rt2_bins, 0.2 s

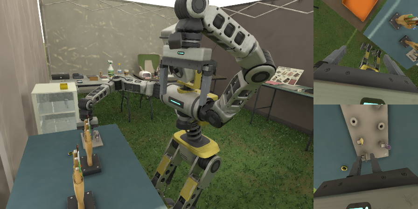R 477 -310 51, 0 0 -100, -99 15 0, 26. L 390 330 478, 0 0 -100, 28 -96 0, 110. Base. Camera 716 672 612, -55 -76 -33, -82 57 5

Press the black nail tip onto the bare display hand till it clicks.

0 128 128 128 128 128 128 255 128 128 128 128 128 128 0 128 128 128
